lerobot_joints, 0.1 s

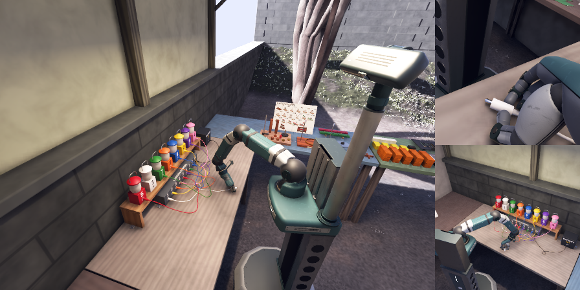R joints 47 73 78 71 -144, 305 -306 756, -39 -11 -91, -26 97 0, 3, tips 18 33 106, 19 58 108, 6 44 74. Torso joints 688. Base. Camera 374 785 1752, 4 -86 -51, -100 -6 2
{"j1.pos": 46.6, "j2.pos": 73.2, "j3.pos": 78.5, "j4.pos": 71.4, "j5.pos": -143.6, "grip.pos": 3, "thumb_x.pos": 18.3, "thumb_y.pos": 32.8, "thumb_z.pos": 106.1, "index_x.pos": 18.7, "index_y.pos": 57.6, "index_z.pos": 107.5, "middle_x.pos": 6.4, "middle_y.pos": 43.5, "middle_z.pos": 73.9, "t1.pos": 688.4, "forward.pos": 0.0, "left.pos": 0.0, "turn_left.pos": 0.0}

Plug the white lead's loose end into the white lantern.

{"j1.pos": 46.5, "j2.pos": 73.7, "j3.pos": 78.1, "j4.pos": 71.4, "j5.pos": -143.5, "grip.pos": 0, "thumb_x.pos": 19.3, "thumb_y.pos": 46.4, "thumb_z.pos": 99.0, "index_x.pos": 20.7, "index_y.pos": 46.1, "index_z.pos": 100.5, "middle_x.pos": 6.4, "middle_y.pos": 43.5, "middle_z.pos": 70.9, "t1.pos": 688.1, "forward.pos": 0.1, "left.pos": 0.0, "turn_left.pos": 0.0}
